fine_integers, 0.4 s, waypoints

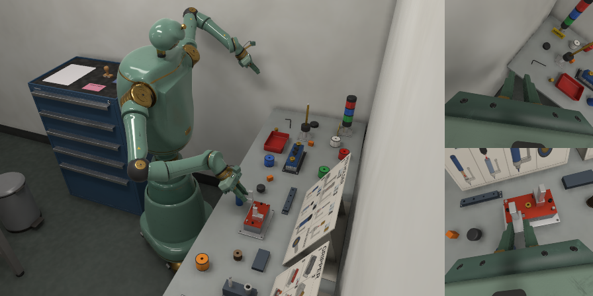R 548 -293 97, 66 -1 -75, -2 -100 1, 19. L 344 526 277, 60 26 -76, 41 -91 1, 19. Base. Camera 903 -1342 1157, -32 74 -59, 93 37 -4
54757,-29336,9746,29265,-191,11134,1930,34407,52552,27707,-27612,-6048,-10255,1867,0,0,0

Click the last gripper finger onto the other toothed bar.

58171,-29389,9409,29188,-315,11296,32,34398,52552,27711,-27613,-6047,-10257,1867,-6,2,0
